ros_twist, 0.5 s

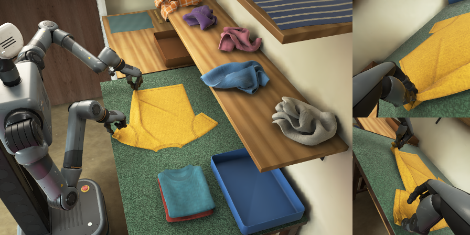R 384 -29 45, 0 1 -100, 91 41 1, 20, tips 17 21 124, 26 72 125, 6 44 75, -13 40 67. L 528 231 57, 2 -1 -100, -100 10 -2, 0, tips 14 -42 124, 24 -50 125, 6 -52 125, -13 -47 121. Base. Camera 345 -1099 1070, 21 70 -68, 95 -30 -2

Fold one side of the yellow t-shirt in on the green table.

right_twist: {linear: {x: -0.004, y: 0.000, z: -0.009}, angular: {x: 0.00, y: 0.00, z: 0.00}}
right_gripper: {position: 0.020}
right_thumb: {thumb_x: 0.000, thumb_y: 0.000, thumb_z: 0.000}
right_index: {index_x: 0.000, index_y: 0.000, index_z: 0.000}
right_middle: {middle_x: 0.000, middle_y: 0.000, middle_z: 0.000}
right_ring: {ring_x: 0.000, ring_y: 0.000, ring_z: 0.000}
left_twist: {linear: {x: 0.000, y: 0.000, z: 0.000}, angular: {x: 0.00, y: 0.00, z: 0.00}}
left_gripper: {position: 0.000}
left_thumb: {thumb_x: 0.000, thumb_y: 0.000, thumb_z: 0.000}
left_index: {index_x: 0.000, index_y: 0.000, index_z: 0.000}
left_middle: {middle_x: 0.000, middle_y: 0.000, middle_z: 0.000}
left_ring: {ring_x: 0.000, ring_y: 0.000, ring_z: 0.000}
cmd_vel: {linear: {x: 0.000, y: 0.000}, angular: {z: 0.000}}
